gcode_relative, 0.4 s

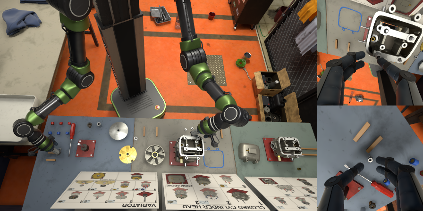R 323 -618 50, 0 0 -100, -94 -33 0, 25, tips 0 -22 145, 12 20 147, -12 20 147. L 659 61 252, 0 0 -100, -34 -94 0, 26, tips 0 24 146, 12 -19 146, -12 -19 146. Base. Camera 740 -253 1080, -34 23 -91, 48 88 4

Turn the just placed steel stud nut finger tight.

T1 G91 G1 X0.2 Y0.4 Z0.2 A0.0 B0.0 C0.0 S26.2
T2 G91 G1 X7.7 Y5.2 Z-0.9 A0.0 B0.0 C0.0 S12.4
T2 M100 (thumb) 0.0 -2.8 -0.5
M100 (base) -0.1 0.2 0.1
